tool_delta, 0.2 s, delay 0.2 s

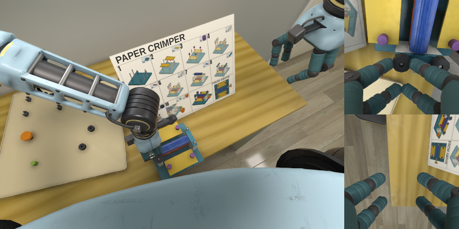R 274 297 275, 0 100 0, -45 0 89, 40, tips 19 -28 131, 19 28 131, -19 28 131, -19 -28 132. L -77 504 143, -8 100 -5, 49 0 -87, 17, tips 18 17 131, 19 -17 131, -19 -7 127, -19 8 127. Base. Head -13 63. Camera 602, 0 89 45, 100 0 0

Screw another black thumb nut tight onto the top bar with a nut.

R500500500500500500499i500500500m500500500r500500500 L503491500505500558483t500467479i500547462m500534471r500466471 B500500500
